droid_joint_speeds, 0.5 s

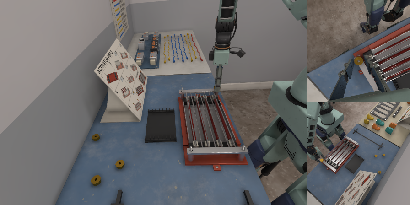R joints 28 39 -42 124 47 35 90, 206 -348 84, -1 1 -100, 25 97 1, 40. Torso joints 403. Base. Camera 451 459 564, 8 -82 -57, -100 -4 -8

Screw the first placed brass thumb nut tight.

[0.38, -0.16, 0.46, 0.00, -0.50, -0.18, -1.66, 0.71, 0.000, 0.000, 0.000, 0.000]
